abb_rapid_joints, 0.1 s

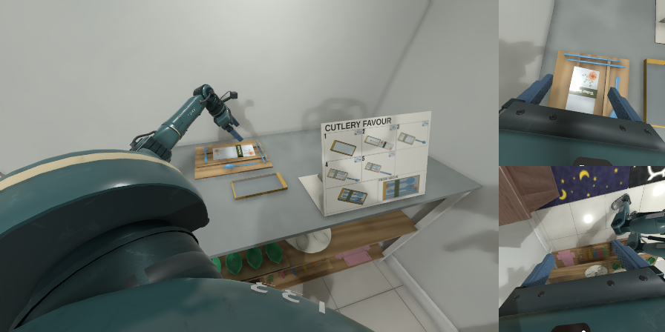R joints 12 135 -42 115 -41 53 104, 286 -481 166, 8 15 -98, -87 49 1, 107. L joints 38 62 -8 62 -101 81 -57, 532 575 125, 54 -24 -81, -56 -82 -13, 104. Torso joints 327. Base. Head 45 40. Camera 89 60 485, 54 54 -64, 71 -71 0
T_ROB_R: MoveAbsJ [12.5,134.7,-41.7,115.0,-41.3,53.2,103.6], vmax, fine, tool0;
T_ROB_R: g_MoveTo 107.5;
T_ROB_L: MoveAbsJ [38.0,62.2,-7.8,62.3,-100.8,80.7,-56.6], vmax, fine, tool0;
T_ROB_L: g_MoveTo 104.0;
Set_torso [327.4];
Set_base [0.0,0.0,0.0];
Set_head [45.0,40.0];

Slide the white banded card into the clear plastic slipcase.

T_ROB_L: MoveAbsJ [37.4,62.2,-7.8,62.4,-100.7,80.3,-56.7], vmax, fine, tool0;
Set_base [-0.1,0.0,0.0];
